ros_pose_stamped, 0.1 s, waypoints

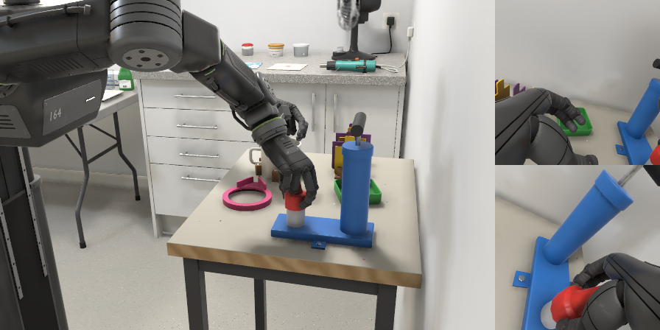R 545 5 918, 0 1 -100, 83 -56 -1, 32, tips 13 15 105, 20 60 105, 5 60 105, -8 34 49, -18 34 44. L 501 183 980, 29 -76 -58, -94 -35 0, 36, tips 12 -15 104, 20 -63 105, 5 -64 105, -8 -34 56, -18 -33 50. Base. Camera 656 -795 1292, -23 91 -36, 97 23 -3
right_pose: {position: {x: 0.5451, y: 0.0046, z: 0.9176}, orientation: {x: -0.883, y: -0.469, z: 0.000, w: 0.005}}
right_gripper: {position: 0.0323}
right_thumb: {thumb_x: 0.0134, thumb_y: 0.0148, thumb_z: 0.1046}
right_index: {index_x: 0.0200, index_y: 0.0596, index_z: 0.1053}
right_middle: {middle_x: 0.0045, middle_y: 0.0598, middle_z: 0.1051}
right_ring: {ring_x: -0.0084, ring_y: 0.0338, ring_z: 0.0489}
right_little: {little_x: -0.0182, little_y: 0.0339, little_z: 0.0441}
left_pose: {position: {x: 0.5009, y: 0.1832, z: 0.9795}, orientation: {x: 0.730, y: -0.508, z: 0.377, w: 0.260}}
left_gripper: {position: 0.0364}
left_thumb: {thumb_x: 0.0121, thumb_y: -0.0145, thumb_z: 0.1044}
left_index: {index_x: 0.0204, index_y: -0.0635, index_z: 0.1053}
left_middle: {middle_x: 0.0053, middle_y: -0.0636, middle_z: 0.1050}
left_ring: {ring_x: -0.0084, ring_y: -0.0336, ring_z: 0.0555}
left_little: {little_x: -0.0182, little_y: -0.0327, little_z: 0.0499}
base: {forward: 0.0000, left: 0.0000, turn_left: 0.000}

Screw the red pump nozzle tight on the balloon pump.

right_pose: {position: {x: 0.5442, y: 0.0040, z: 0.9179}, orientation: {x: -0.957, y: -0.289, z: 0.001, w: -0.001}}
right_gripper: {position: 0.0183}
right_thumb: {thumb_x: 0.0146, thumb_y: 0.0380, thumb_z: 0.0987}
right_index: {index_x: 0.0188, index_y: 0.0479, index_z: 0.1024}
right_middle: {middle_x: 0.0044, middle_y: 0.0492, middle_z: 0.1019}
right_little: {little_x: -0.0180, little_y: 0.0344, little_z: 0.0435}
left_pose: {position: {x: 0.5010, y: 0.1830, z: 0.9795}, orientation: {x: 0.730, y: -0.508, z: 0.376, w: 0.260}}
left_gripper: {position: 0.0362}
left_thumb: {thumb_x: 0.0122, thumb_y: -0.0146, thumb_z: 0.1044}
left_middle: {middle_x: 0.0056, middle_y: -0.0632, middle_z: 0.1049}
left_ring: {ring_x: -0.0085, ring_y: -0.0342, ring_z: 0.0553}
left_little: {little_x: -0.0180, little_y: -0.0327, little_z: 0.0499}
base: {forward: -0.0002, left: 0.0001, turn_left: 0.000}
